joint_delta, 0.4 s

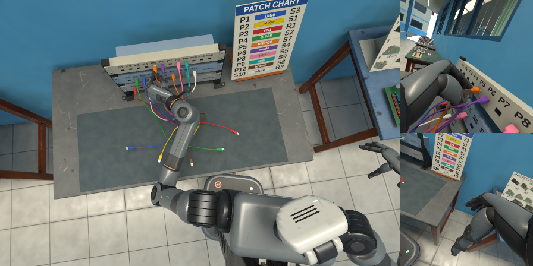R joints -52 50 53 138 97 -70 -4, 303 -421 226, -6 29 -95, 98 18 -1, 96, tips 17 -13 122, 29 106 123, 6 107 125, -18 107 121. L joints -4 34 -3 116 -41 -74 134, 541 478 293, 87 30 -39, 20 -94 -27, 0, tips 17 -35 122, 24 -51 125, 6 -39 119, -13 -40 60. Torso joints 677. Base. Camera 128 239 1196, 21 3 -98, 12 -99 0

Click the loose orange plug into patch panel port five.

R499499501500501499499500t500500500i500500500m500500500r500500500 L519499494481501506498500t504467484i498522489m500507496r500499497 B500500500
